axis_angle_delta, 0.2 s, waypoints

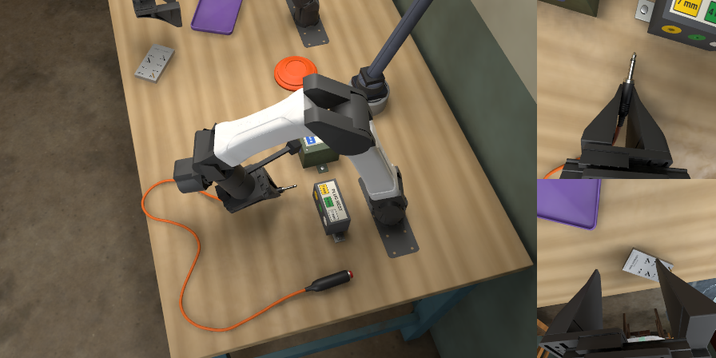R 400 -292 119, 3 4 -100, -1 100 4, 75. L 287 203 39, -34 -3 -94, -5 100 -1, 13. Camera 432 705 1051, -12 -46 -88, -97 26 -1

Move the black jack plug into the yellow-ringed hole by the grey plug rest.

right position: 0.0 0.0 0.0
left position: -0.9 2.2 0.0; rotation: -0.43 0.61 -0.66 1.5; gripper: 0.8
